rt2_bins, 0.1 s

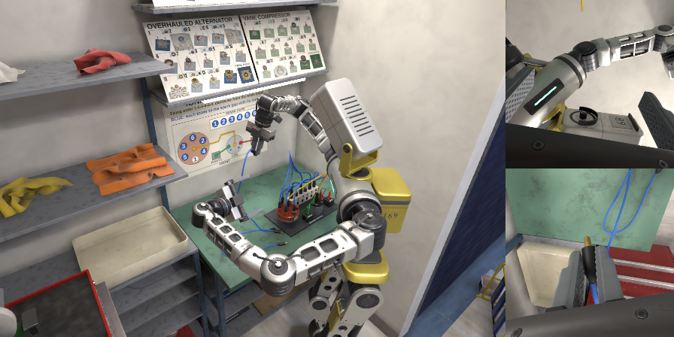R 387 -227 441, 22 -2 -97, -81 56 -20, 14. L 388 37 413, -69 -71 -13, 41 -53 74, 110. Base. Camera 342 911 1043, 4 -86 -52, -100 -5 -1

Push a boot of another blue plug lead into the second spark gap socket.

0 130 127 147 133 116 123 255 128 128 128 128 128 128 0 128 128 128
